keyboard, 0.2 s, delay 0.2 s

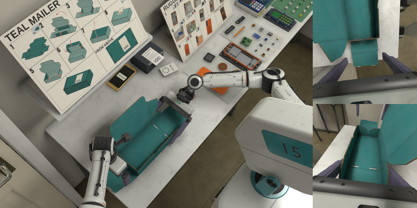R 15 1263 550, -55 57 -61, -74 0 67, 125. L -162 1186 355, 0 100 0, 77 0 -64, 128. Base. Camera 2100, 0 88 48, 100 0 0

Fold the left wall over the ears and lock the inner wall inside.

R> x4 L> a13 r1 s18 i1 q18 x62
